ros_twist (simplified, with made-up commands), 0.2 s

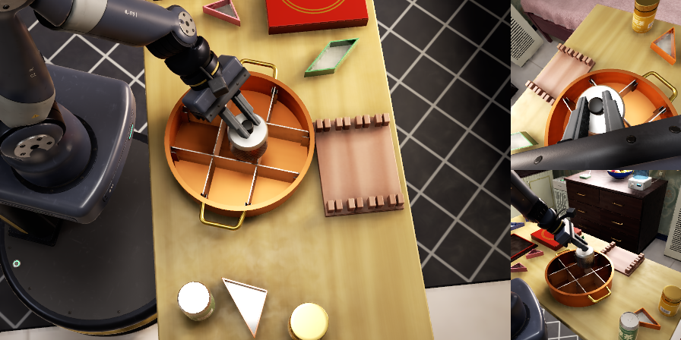R 408 110 961, 63 -27 -73, -39 -92 0, 20. Base. Camera 533 -312 2042, -8 30 -95, 97 24 0

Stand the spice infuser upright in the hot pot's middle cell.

twist: {linear: {x: -0.089, y: 0.062, z: -0.036}, angular: {x: -0.01, y: -0.01, z: -0.03}}
gripper: {position: 0.000}
cmd_vel: {linear: {x: 0.000, y: 0.000}, angular: {z: 0.00}}
